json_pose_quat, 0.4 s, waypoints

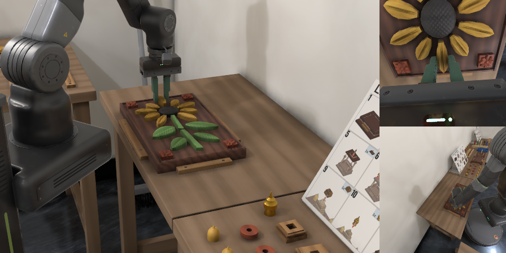R 431 -104 50, 0 0 -100, -77 64 0, 21. Camera -822 -928 679, 78 45 -44, 50 -86 0
{"arm": {"position": [0.431, -0.104, 0.050], "rotation": [0.001, 0.424, -0.906, -0.001], "gripper": 0.021}}

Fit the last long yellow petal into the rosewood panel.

{"arm": {"position": [0.431, -0.104, 0.040], "rotation": [0.000, 0.424, -0.906, 0.000], "gripper": 0.015}}
